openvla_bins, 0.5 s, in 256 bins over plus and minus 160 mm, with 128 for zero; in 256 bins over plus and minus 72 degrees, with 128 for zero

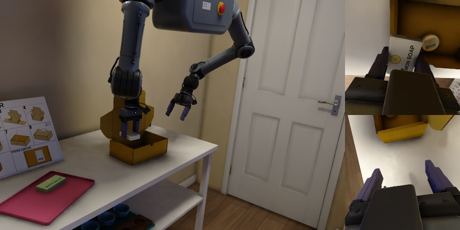R 14 4 1695, -43 88 -21, -77 -24 59, 90. L -196 88 1436, -10 96 26, 70 -12 70, 54. Base. Camera 610, 9 -96 -26

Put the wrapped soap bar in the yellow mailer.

128 128 128 128 128 128 245 172 115 214 129 121 126 120 128 128 128
